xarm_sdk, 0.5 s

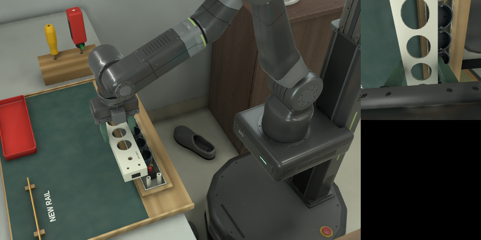R 586 -52 93, -1 0 -100, -100 8 1, 58. Camera 789 701 910, -32 -63 -71, -89 45 0
arm.set_servo_cartesian([586.1, -51.8, 93.3, 179.6, 0.0, -94.4])
arm.set_gripper_position(446)

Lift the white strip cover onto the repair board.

arm.set_servo_cartesian([693.5, -73.8, 58.6, 179.8, 0.0, -94.4])
arm.set_gripper_position(373)
